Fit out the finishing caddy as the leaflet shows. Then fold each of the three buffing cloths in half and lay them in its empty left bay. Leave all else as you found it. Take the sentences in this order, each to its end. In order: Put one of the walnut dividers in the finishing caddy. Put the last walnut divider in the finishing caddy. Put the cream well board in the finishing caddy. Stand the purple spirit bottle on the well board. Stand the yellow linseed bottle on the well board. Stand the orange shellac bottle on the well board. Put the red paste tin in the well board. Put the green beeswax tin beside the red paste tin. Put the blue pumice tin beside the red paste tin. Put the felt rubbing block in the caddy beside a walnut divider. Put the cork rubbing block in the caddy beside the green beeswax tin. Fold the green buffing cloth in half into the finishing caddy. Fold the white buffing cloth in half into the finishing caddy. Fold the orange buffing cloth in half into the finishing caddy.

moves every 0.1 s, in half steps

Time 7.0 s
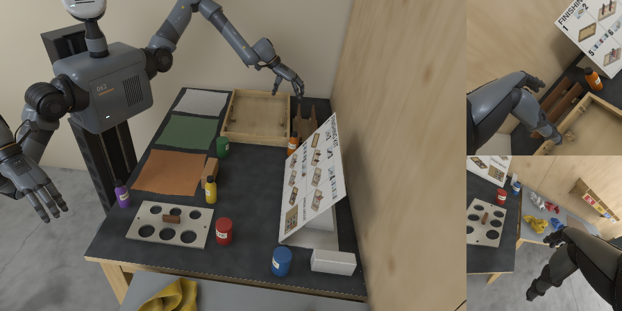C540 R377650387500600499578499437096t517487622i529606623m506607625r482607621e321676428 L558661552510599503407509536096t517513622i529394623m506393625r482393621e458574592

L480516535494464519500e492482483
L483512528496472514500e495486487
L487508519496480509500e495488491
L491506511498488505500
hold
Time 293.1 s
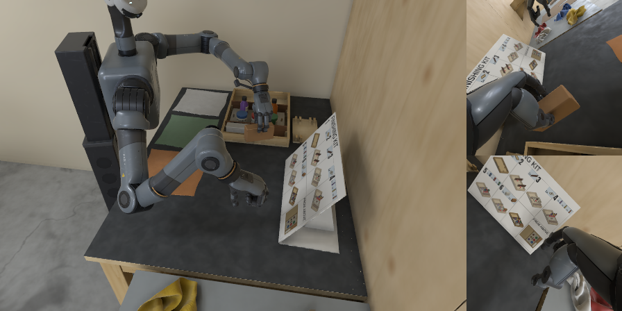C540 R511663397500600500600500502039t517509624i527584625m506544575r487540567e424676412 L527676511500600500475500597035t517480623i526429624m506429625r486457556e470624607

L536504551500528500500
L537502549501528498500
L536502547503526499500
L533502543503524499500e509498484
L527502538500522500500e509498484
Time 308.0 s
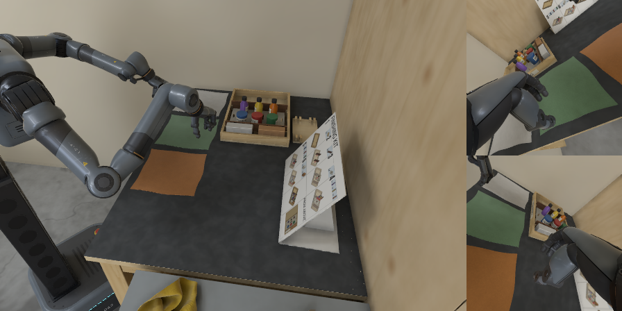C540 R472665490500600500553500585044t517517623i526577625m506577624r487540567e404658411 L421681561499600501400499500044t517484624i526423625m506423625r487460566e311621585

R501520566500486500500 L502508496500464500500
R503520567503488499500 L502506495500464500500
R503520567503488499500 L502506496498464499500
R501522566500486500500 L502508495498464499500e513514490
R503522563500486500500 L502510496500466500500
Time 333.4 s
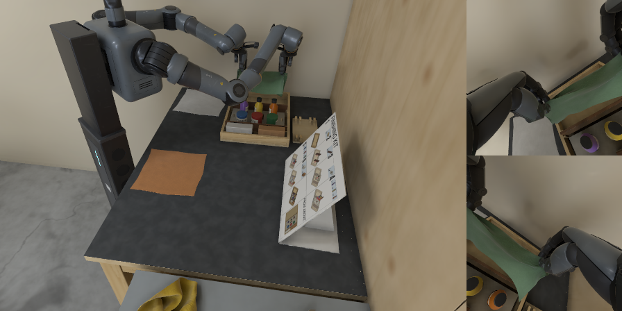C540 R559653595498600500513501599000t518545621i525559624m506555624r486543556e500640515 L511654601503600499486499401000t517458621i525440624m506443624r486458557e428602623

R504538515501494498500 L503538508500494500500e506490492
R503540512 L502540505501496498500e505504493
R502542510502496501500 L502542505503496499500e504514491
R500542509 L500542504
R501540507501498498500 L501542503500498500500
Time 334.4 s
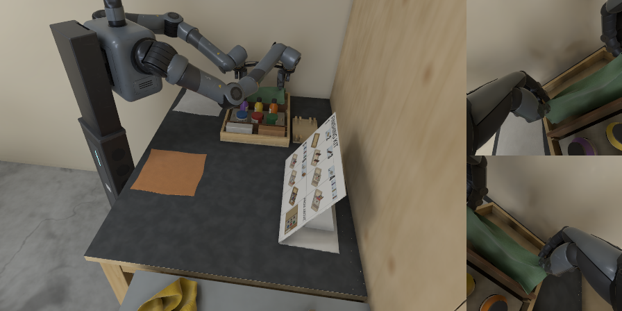C540 R560675599498600500508500600000t518545621i525559624m506555624r486543556e497645516 L512676603503600500491500400000t517458621i525440624m506443624r486458557e430609619

R499526502 L500524500
R498520499 L498518499
R498514499 L500514500
R500510500 L500510500
hold
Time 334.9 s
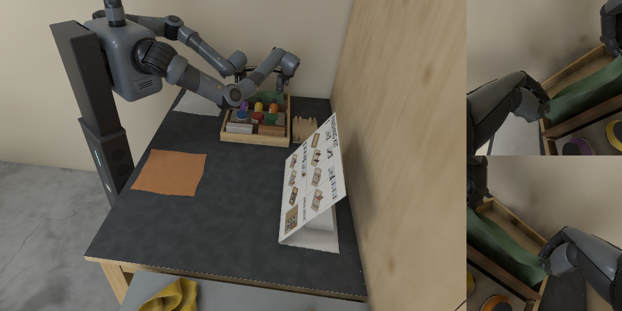C540 R560681599498600500508500600000t518545621i525559624m506555624r486543556e496646517 L512682603503600500491501400000t517458621i525440624m506443624r486458557e430612618

hold
hold
hold
hold
hold
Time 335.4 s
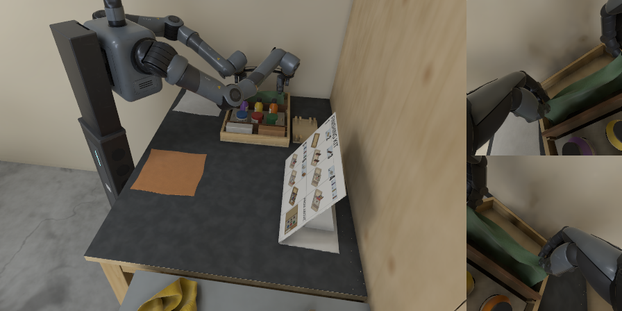C540 R560681599498600500508500600000t518545621i525559624m506555624r486543556e496646517 L512682603503600500491501400000t517458621i525440624m506443624r486458557e430612618

hold
R498498499
hold
R499502497 L498502499
R500506496499500502500 L499508497500502500500
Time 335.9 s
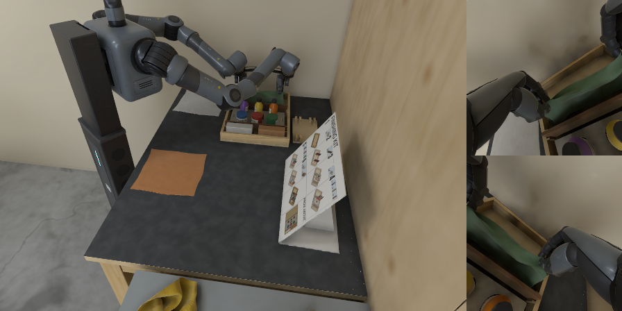C540 R560681599499600500508500600000t518545621i525559624m506555624r486543556e496646516 L512682603503600500491501400000t517458621i525440624m506443624r486458557e430612618

R500510496499502502500 L499514497500504500500
R499514497 L499518502
R499518502500502500500 L501518507501502498500
R500520511 L502518514
R501518518 L503518519
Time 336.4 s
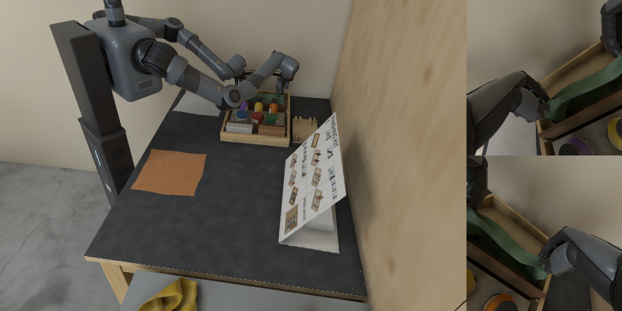C540 R560685599498600500510500600000t518545621i525559624m506555624r486543556e495647517 L513687604504600501489501401000t517458621i525440624m506443624r486458557e429614618

R502518521 L502518521e498502504
R502518521 L502518521
R503520519 L503518519
R503518519 L503518519
R501518518 L503518519
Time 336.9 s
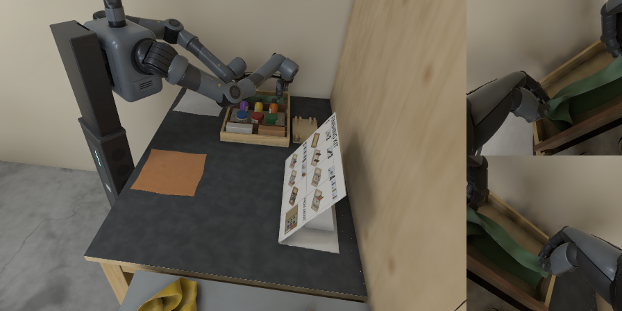C540 R561690604497600500510500600000t518545621i525559624m506555624r486543556e495646523 L513692609504600500489501401000t517458621i525440624m506443624r486458557e429616618

R503518519 L502518521500502500500
R503518519 L505518519
R503518519 L504518521
R503518519 L503518519
R503518519 L503518519
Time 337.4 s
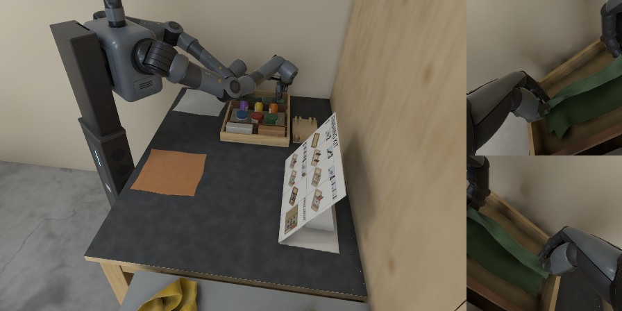C540 R562696609497600500510500600000t518545621i525559624m506555624r486543556e495643529 L514697615503600500488501401000t517458621i525440624m506443624r486458557e428619619

R503518519 L503518517
R502516516501502498500 L502516516
R501512513 L501514513
R500508509 L501510512
R501506507 L501506507
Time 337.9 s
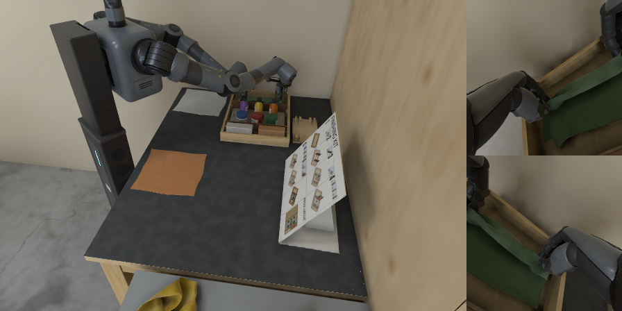C540 R562699614498600500510500599000t518545621i525559624m506555624r486543556e494640535 L515702619503600500488501401000t517458621i525440624m506443624r486458557e428622618

R500506504 L500504504
hold
hold
hold
R501498503 L501496503
R503494508 L501494507
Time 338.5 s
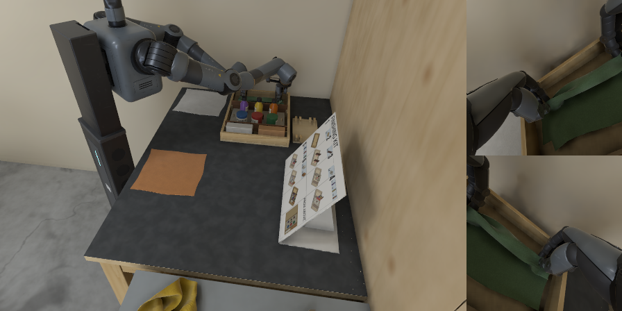C540 R562700614498600500510500599000t518545621i525559624m506555624r486543556e494639536 L515702620503600500488501401000t517458621i525440624m506443624r486458557e428622618

R503492512 L501492512
R501494513 L501492513
R501492512500502500500 L501492512500502500500
R502492510 L502492510
R503494508 L502494510
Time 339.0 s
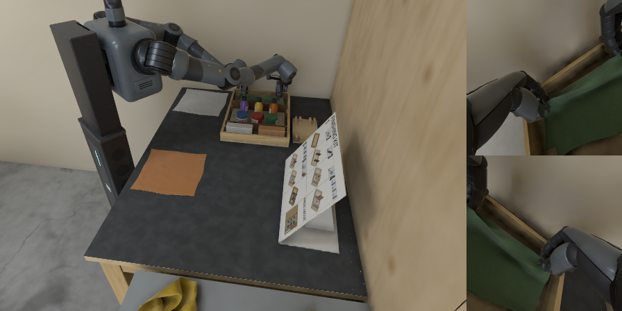C540 R563698617498600500511500599000t518545621i525559624m506555624r486543556e494635541 L515700623503600500487501401000t517458621i525440624m506443624r486458557e427621619

R501496507 L500496509
L500498504
hold
hold
hold
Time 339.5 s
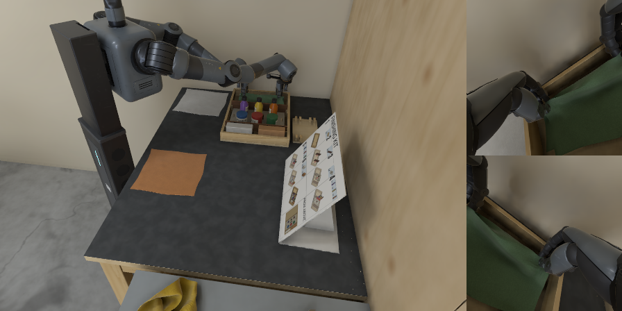C540 R563698618498600500511500599000t518545621i525559624m506555624r486543556e494633542 L515699624503600500487501401000t517458621i525440624m506443624r486458557e427621620

hold
R500502500
hold
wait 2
Rt502518492i499488496m500490495r500500501 Lt502481492i499513496m500511495
Rt501505497i500494498m500497498r500498504 Lt501493497i499507498m500504498r500501504
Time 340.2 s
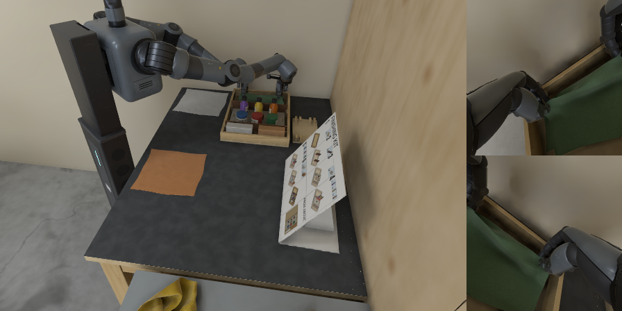C540 R563698618498600500511500599000t518545621i525559624m506555624r486543557e494633542 L516699624503600500487501401000t517458622i525441625m506443624r487458557e427621620

Rt500491501i500501500m500504500r500500507 Lt500506501i500500499m500497500r500503507
Rt499486502i500504500m500507501r500498508 Lt499510502i500497500m500495501r500501506
Rt499486502m500508501r500499507 Lt499511502m500495500r500500506
Rt499492502m500504501 Lr500500504
Lt500503500
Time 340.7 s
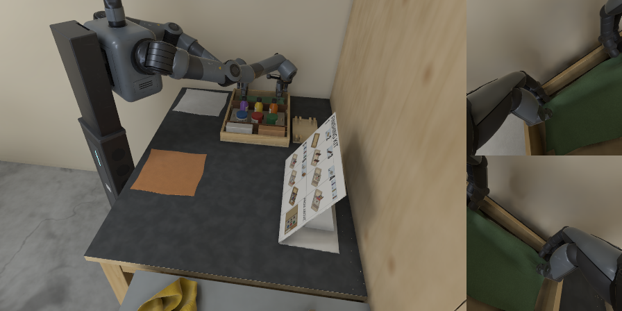C540 R563698618498600501511500599015t517531623i525562624m506563624r487541566e494633542 L515699624503600500487501401014t517469624i525438625m506438624r487460566e427621620

hold
Rt500495500i501505500m500505500 Lt500504500i500495500m500495501
Rm500506500 Lt500505500i501494500m500494500
Ri500505500 Lm500495500
hold
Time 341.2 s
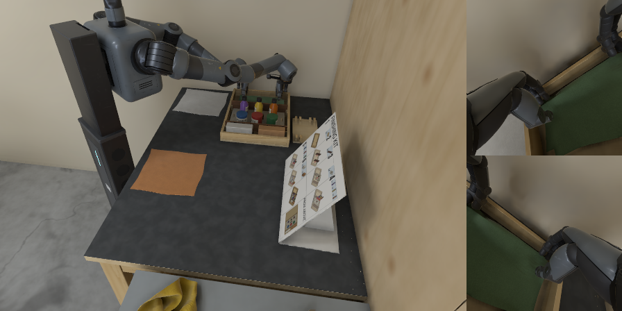C540 R563698618498600500511500599024t516526624i525567624m506567624r487541567e494633542 L515699624503600500487501401025t517474624i525433625m506432624r487460567e427621620

hold
hold
Rm500502500
hold
hold
Rm500503501
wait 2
R500492500m500503501 L500492500
R500482500 L500482500e502482505
R500472500m500501500 L499470502
R500460500t500497500i500502500m500501500 L498460499t500503500i500497500m500498500
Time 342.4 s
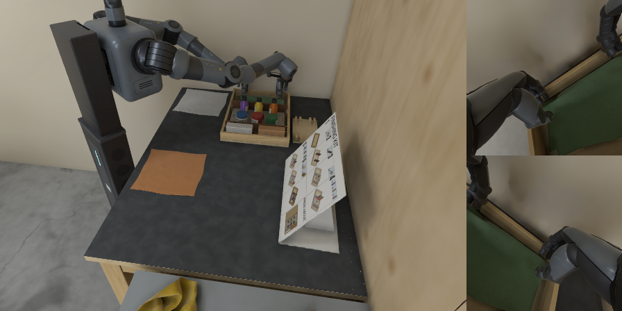C540 R563694618498600501511500599027t516526624i525568624m506570625r487541567e495634540 L516696624503600500487501401026t517474623i525432625m506432624r487460567e427618621

R499452497t500496500i500504500m500502500 L499452497t500504500i500496500m500496500
R498448495 L499448493t500504500
R499448488 L499448488
R498450486 L496450485
R498456486 L496454485e501472507
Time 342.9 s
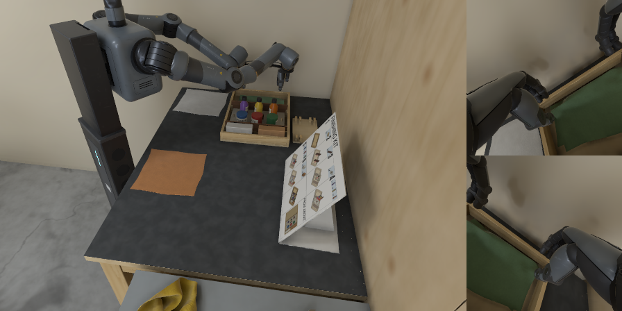C540 R563681616498600500511500599034t516522624i526572625m506572625r487541567e497637534 L515682622504600501487501401034t516478623i526428625m506428624r487460567e426611625

R498460486 L498460486e498472505
R497466488 L499468488
R498472490 L498474490
R500480496 L499480493
R500488496 L500486496
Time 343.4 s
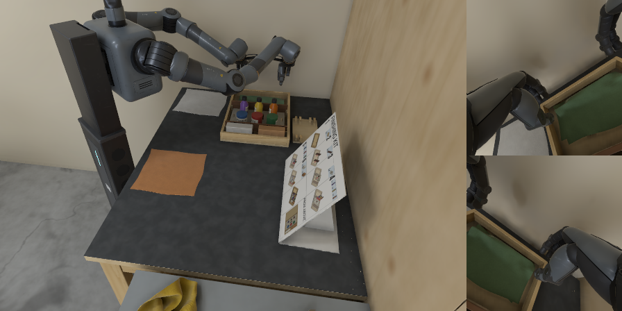C540 R563673613498600501512500599034t516522624i526572625m506572625r487541567e498637530 L515674619504600500488501401034t516478623i526428625m506428624r487460567e426606626

R499492497 L499494497
L498498499
hold
hold
B499500500
L500500500 B491500500
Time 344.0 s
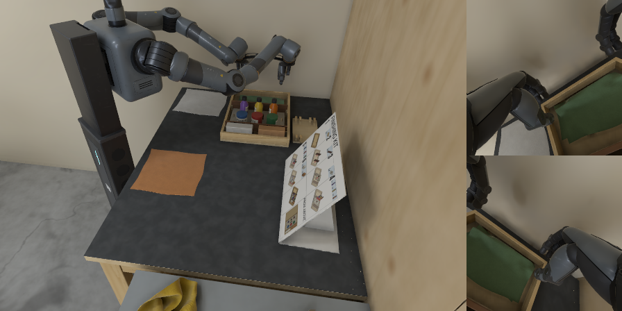C540 R563672613498600500511500599034t516522624i526572625m506572625r487541567e498637530 L514673618503600500488501401034t516478623i526428625m506428624r487460567e426606626

B478500500
B463500500
B452500499
R488488488501500498500 B445500499
B444500499
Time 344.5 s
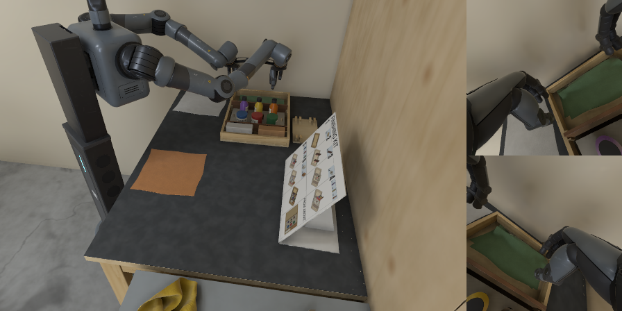C540 R551673602498600500511500599034t516522624i526572625m506572625r487541567e483638515 L503674607503600500488500401034t516478623i526428625m506428624r487460567e411605612

R493496495 B448500500
B457500500
B471500500
B487500500
hold
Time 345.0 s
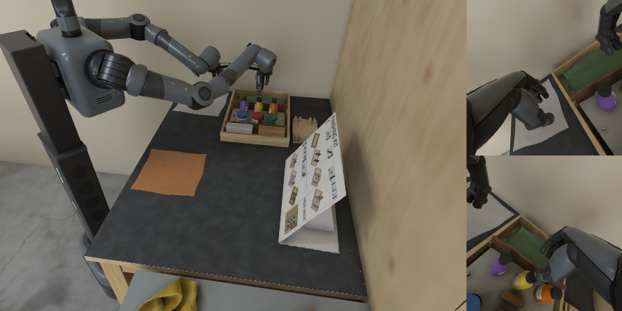C540 R533671585498600500512500599034t516522624i526572625m506572625r487541567e468637503 L485673590504600501487501401034t516478623i526428625m506428624r487460567e397606599

hold
hold
hold
hold
hold
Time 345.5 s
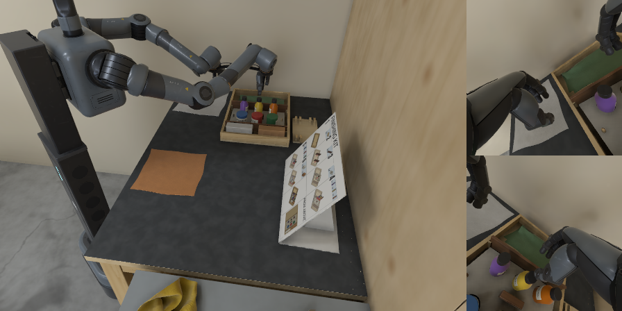C540 R533672586498600500512500599034t516522624i526572625m506572625r487541567e469637503 L485673591503600500487501401034t516478623i526428625m506428624r487460567e397606599

hold
R493500506t500499500 L492500508t500501500i500499500m500499500
R480500511t500496500i500504500m500504499 L481500513t500504500i500496500m500496500
R465500520500502500500 L466500522500502500500
R453500527500504500500 L455500533500504500500
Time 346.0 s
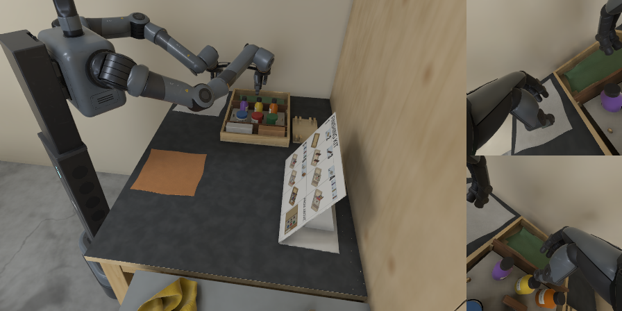C540 R529672588498600500512500599039t516519624i526575625m506575624r487541567e467639502 L482673594504600501487501401040t516481623i526425625m506425624r487460567e394605604

R443500536500504500500 L445502541
R434502541500504500500 L435502548500504500500e448486562
R428500545500504500500 L430502550e440482561
R426500544500504500500e487514505 L430500550499504502500e436486557
R425498546500504500500e476518514 L429500552499504502500e434486552
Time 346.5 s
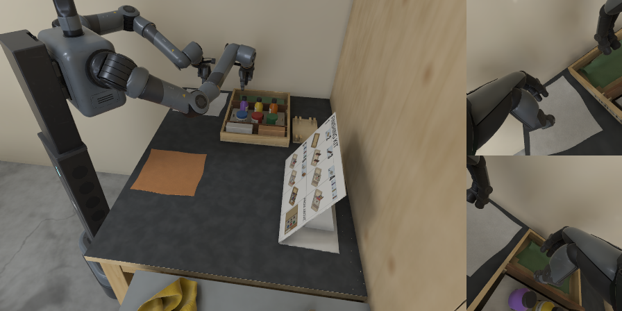C540 R514672597498600501516500599041t516518624i526576625m506576624r487541567e462646503 L466673605504600501484501401042t516482623i526424625m506424624r487460567e379602620

R429504543500504500500 L430504550499504502500e431488548
R428502545500504500500 L432502551500504500500e426488544
R430504544500504500500 L432504551500504500500e427486536
R437512538 L436512546
R444522532500502500500 L445520539499502502500
